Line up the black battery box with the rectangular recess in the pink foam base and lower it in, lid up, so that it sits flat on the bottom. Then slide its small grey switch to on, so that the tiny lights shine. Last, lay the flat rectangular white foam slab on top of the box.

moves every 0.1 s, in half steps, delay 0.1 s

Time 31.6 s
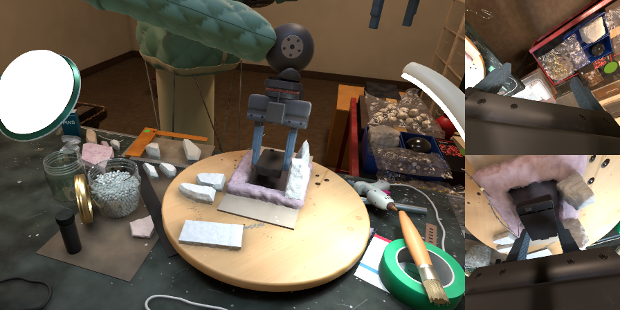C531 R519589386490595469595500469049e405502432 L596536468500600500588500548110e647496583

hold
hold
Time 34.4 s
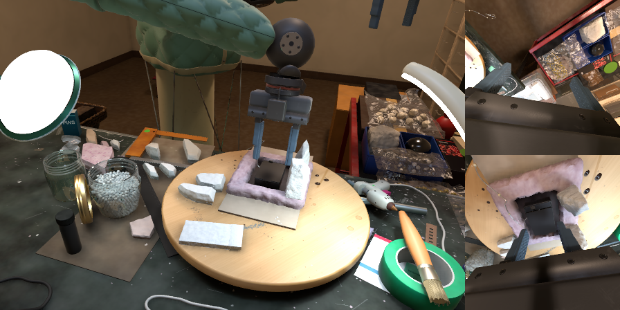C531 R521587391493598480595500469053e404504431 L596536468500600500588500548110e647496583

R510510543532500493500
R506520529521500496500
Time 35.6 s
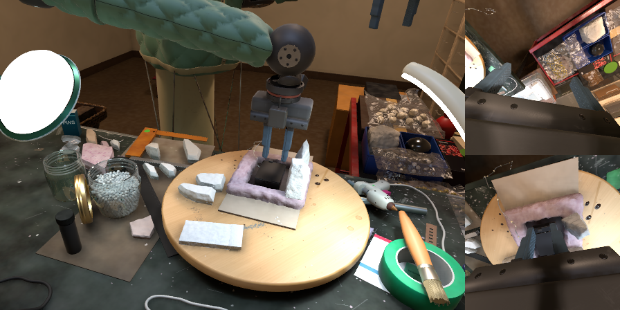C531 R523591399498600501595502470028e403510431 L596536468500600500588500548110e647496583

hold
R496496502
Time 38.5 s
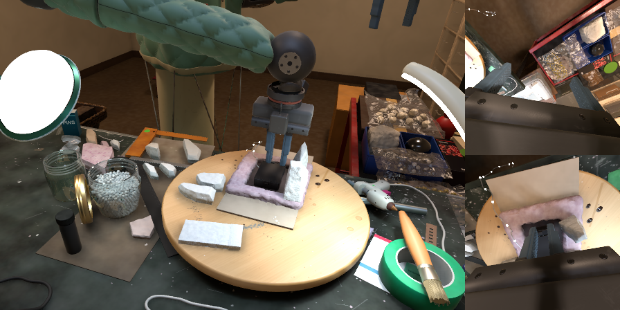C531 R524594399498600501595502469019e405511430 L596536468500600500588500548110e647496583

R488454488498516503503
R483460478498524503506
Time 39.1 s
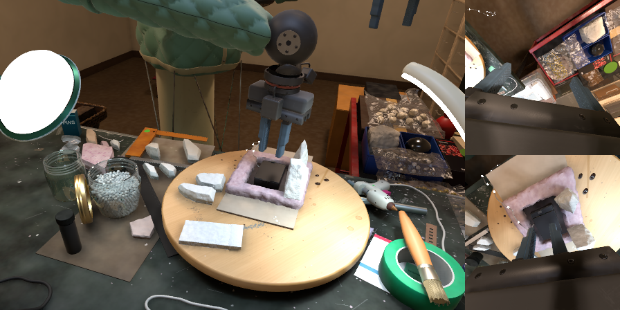C531 R519585392494600499585504448026e403506431 L596536468500600500588500548110e647496583

R469486459495536504500
R469486459495536504506
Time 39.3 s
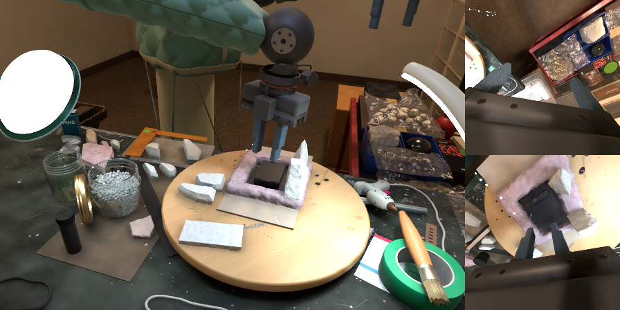C531 R516584387492600498578505437030e402505431 L596536468500600500588500548110e647496583

R470492460497534505500
R470494460496534507508
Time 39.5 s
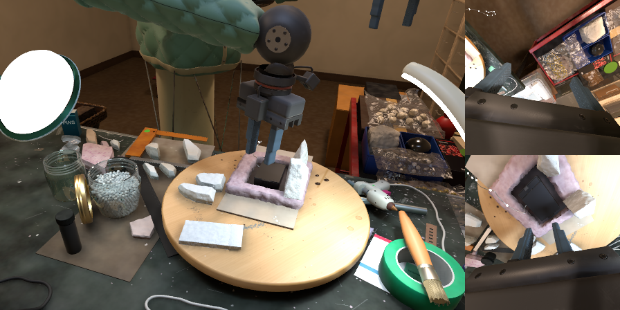C531 R512582382490600498568505427036e402504432 L596536468500600500588500548110e647496583

R470498460494534506500
R471498458495534504507
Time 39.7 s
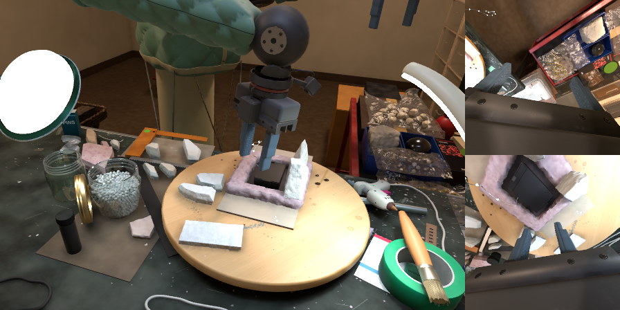C531 R509582378488599498558506419044e402504432 L596536468500600500588500548110e647496583

R470500460495534504500
R470502460495534504508
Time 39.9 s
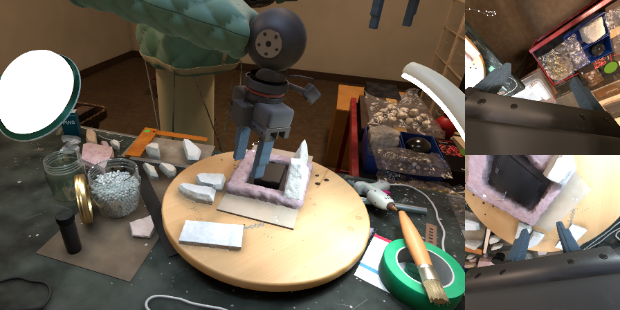C531 R506582373486599498547505412051e402504432 L596536468500600500588500547110e647496583

R470504460495534504500
R470504460495534504507
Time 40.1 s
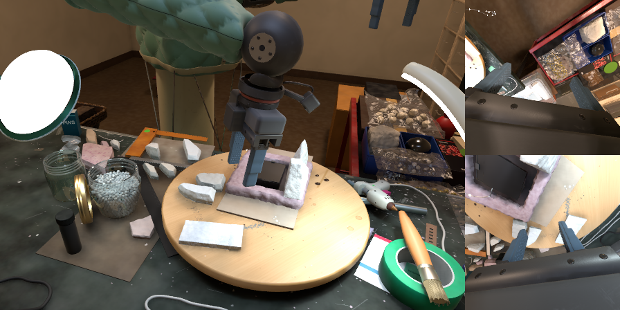C531 R503583369484599499535504406059e403504431 L596536468500600500588500548110e647496583

R472506461494534506500e535514495
R472508461496534507500e540516495
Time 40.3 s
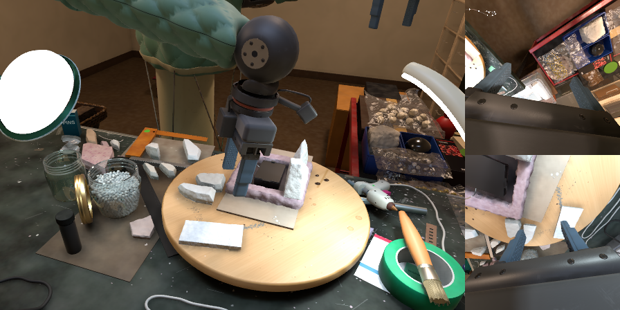C531 R500583364482598499522503403066e404505431 L596536468500600500588500548110e647496583

R471512458497532505500e537522496
R470520457496528502500e536528493
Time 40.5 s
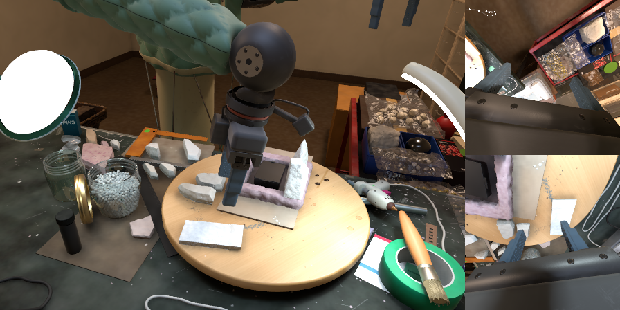C531 R498585359480598500509502400066e406505431 L596536468500600500588500548110e647496583

R472526461496524502500
R478524466496518502503
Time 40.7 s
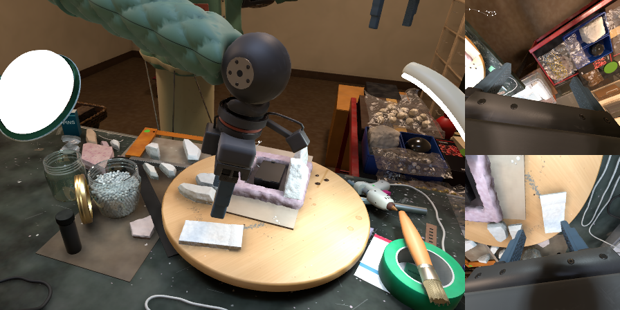C531 R494587354479598502498501400066e407507431 L596536468500600500588500547110e647496583

R488514481
R495500497499502502500
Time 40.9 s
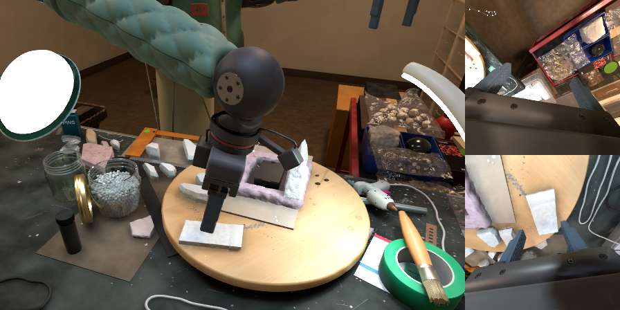C531 R492590350478598502491500400066e409509430 L596536468500600500588500548110e647496583

R498494503
hold
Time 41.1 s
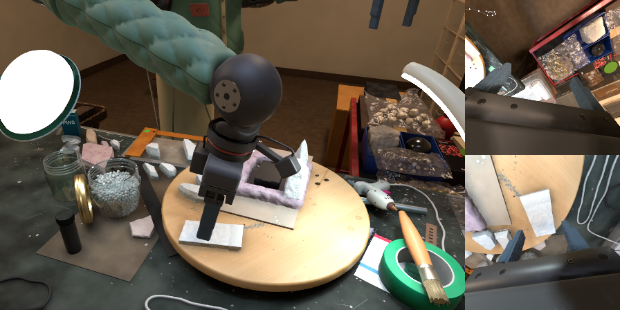C531 R491591349478597503490500401069e409509430 L596536468500600500588500548110e647496583

hold
hold
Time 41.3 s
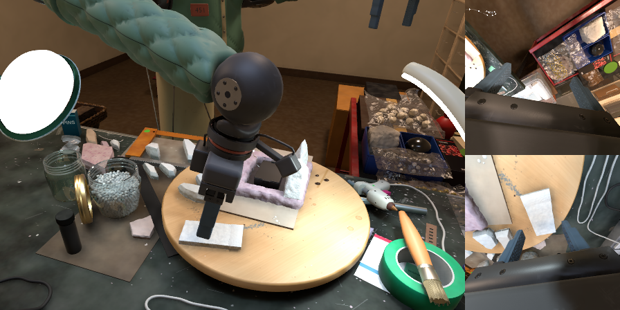C531 R491591350477597502490500401069e409509430 L596536468500600500588500548110e647496583

R495514501
R492530502500500500491
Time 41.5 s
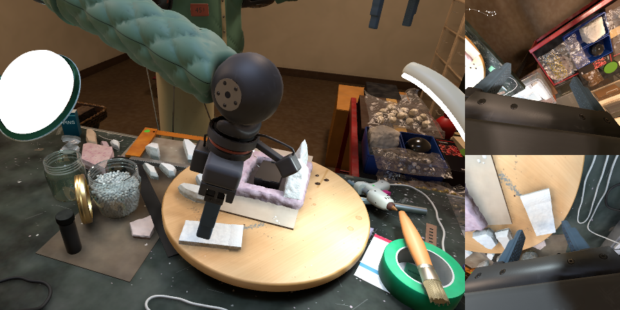C531 R491591350477597502490500401069e409509430 L596536468500600500588500547110e647496583

R492534502
R495526501
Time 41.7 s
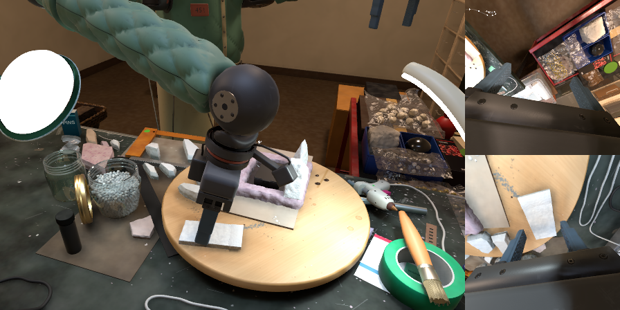C531 R490595350477597502490500401060e409511430 L596536468500600500588500548110e647496583

R496516502
R499506502
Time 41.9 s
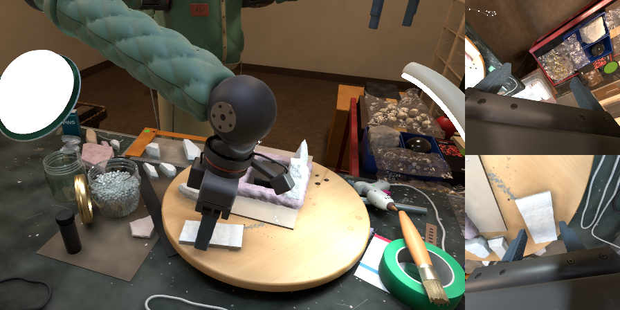C531 R490598349477597502490500401060e409513430 L596536468500600500588500548110e647496583

hold
hold
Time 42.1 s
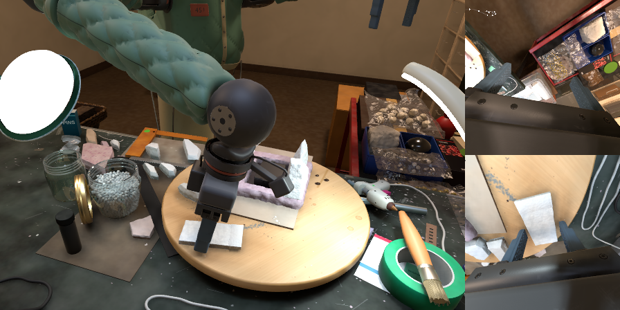C531 R490599349477597502490500401060e409513430 L596536468500600500588500548110e647496583

R499496502498500499486
hold
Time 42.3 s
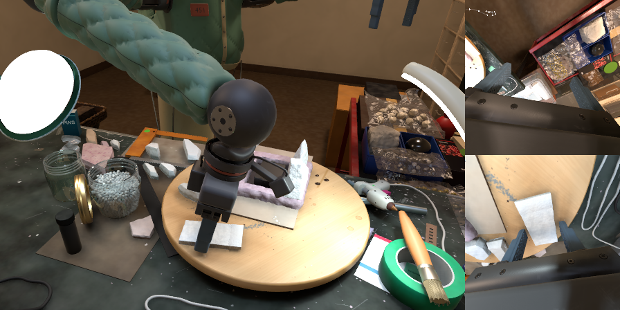C531 R490599349477597502490500401060e409513430 L596536468500600500588500548110e647496583

hold
hold
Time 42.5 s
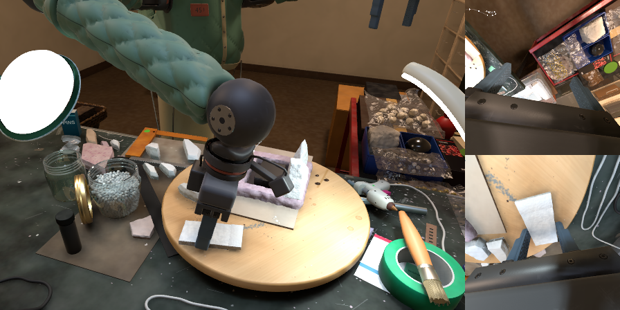C531 R490599349478597502490500401047e409513430 L596536468500600500588500548110e647496583

hold
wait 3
R498470503500488500500
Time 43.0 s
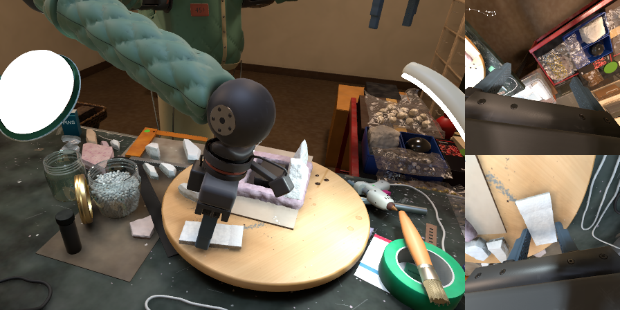C531 R490599349478597502490500401046e409513430 L596536468500600500588500548110e647496583

R500446504500476500500
R505440512500472500500
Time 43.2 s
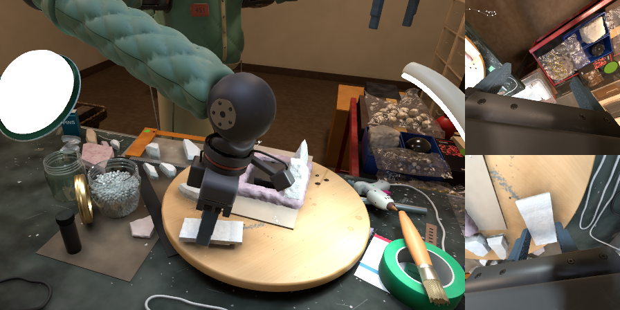C531 R490595349478597501496500400046e408512430 L596536467500600500588500547110e647496583

R510450519500468500500
R515464525500464500500
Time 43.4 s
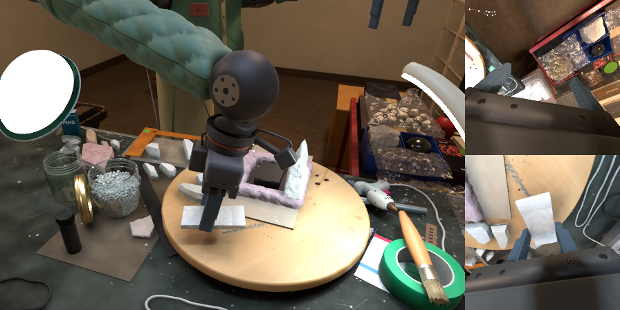C531 R491590351478597498507500400046e406509431 L596536468500600500588500548110e647496583

R519476532500462500500
R523484536500464500500e512492500
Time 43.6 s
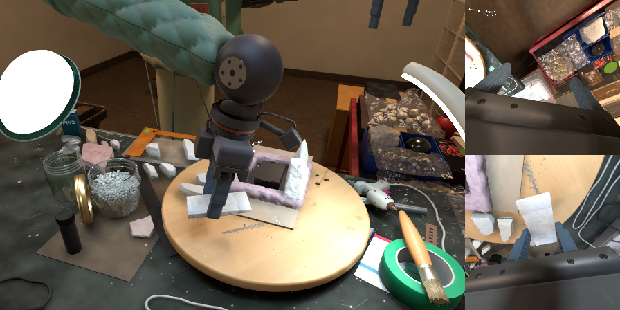C531 R493586354478597495521500402046e404507431 L596536468500600500588500548110e647496583

R523486539500464500500
R525488540502462501500
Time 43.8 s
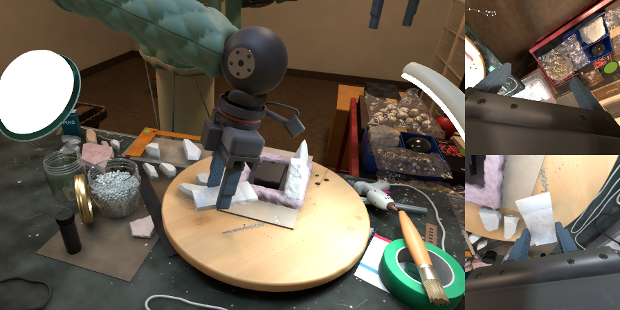C531 R495585357479597492534499406046e403504431 L596536468500600500588500548110e647496583

R525488540500462500500
R525488540500462500500
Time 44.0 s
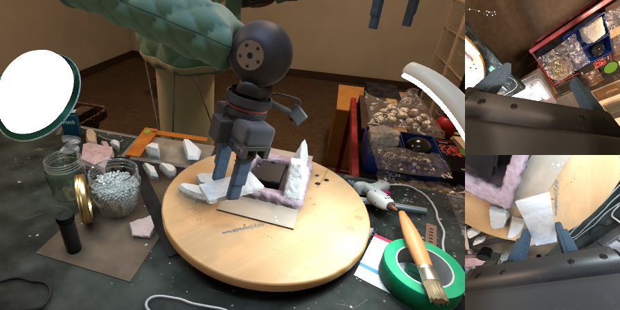C531 R498584362480597489547500412046e402503432 L596536468500600500588500547110e647496583

R524488542500462500500
R523488539500462500500
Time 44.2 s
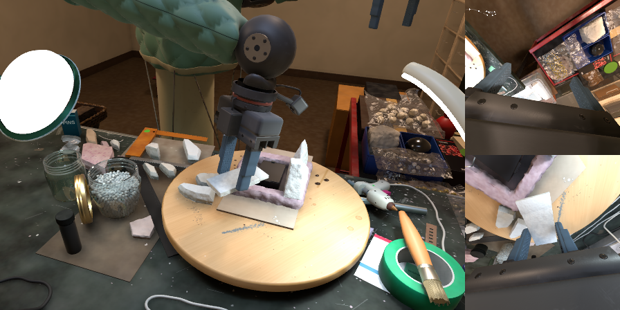C531 R501583366482597486560500420046e401502432 L596536468500600500588500547110e647496583

R523488539500464500500
R525490540502462501500
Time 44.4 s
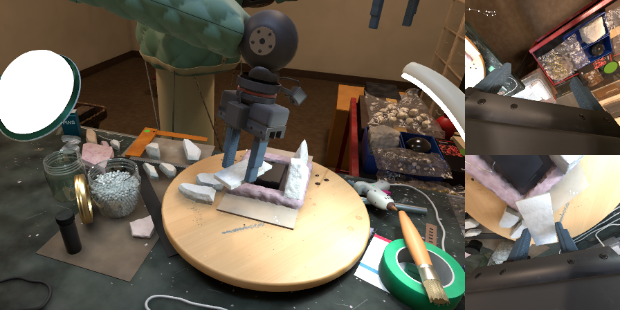C531 R504582370484597483571500429046e400501432 L596536468500600500588500548110e647496583

R526492538502464501500
R532496540500464500500e520502498
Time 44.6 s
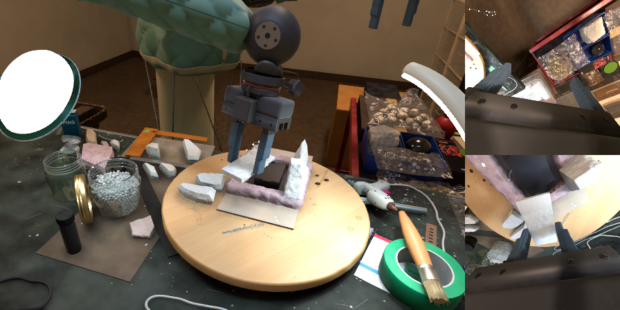C531 R507581374486597482580500440046e399500432 L596536468500600500588500548110e647496583

R539500544501466498500e527502497
R544506547501464498500
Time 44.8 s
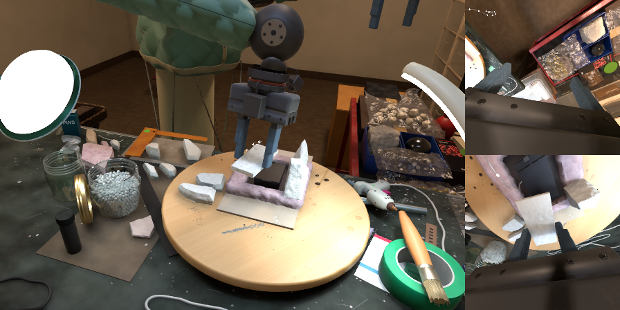C531 R511582379489597480587500451046e400500433 L596536468500600500588500548110e647496583

R545516542500466500500
R532530528500480500500
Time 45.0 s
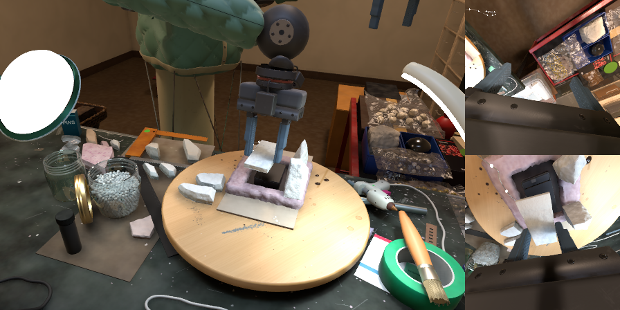C531 R516583384492597479593500463046e401499433 L596536468500600500588500548110e647496583

R517538515500492500500
R504526505
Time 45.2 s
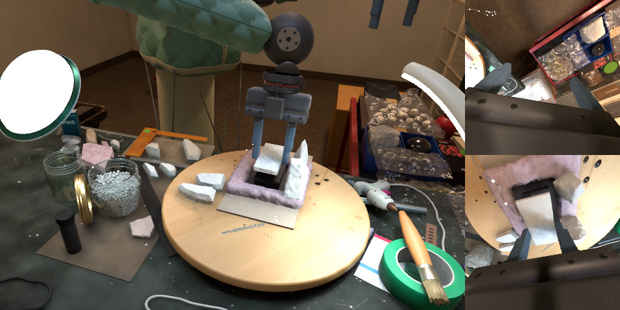C531 R519587386493597478595500469046e404501432 L596536468500600500588500547110e647496583

R499508502
hold
